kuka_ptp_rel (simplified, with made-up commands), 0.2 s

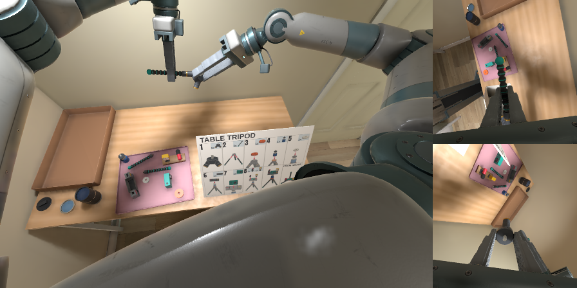R joints 69 66 -72 120 -79 41 -141, 579 -175 1221, 31 76 -57, -25 65 72, 40. L joints 98 -8 -98 55 110 -104 131, 613 -84 1219, -25 20 -95, 89 -34 -31, 14. Torso joints 904. Base. Camera 117 -30 1611, 44 -19 -87, -40 -92 0

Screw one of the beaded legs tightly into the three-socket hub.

R: PTP_REL {A1 0.02, A2 -0.01, A3 -0.01, A4 0.06, A5 -0.09, A6 0.00, A7 0.11}
R: GRIP(30.9)
L: PTP_REL {A1 0.92, A2 2.31, A3 0.28, A4 6.28, A5 -1.97, A6 3.92, A7 3.36}
L: GRIP(10.2)
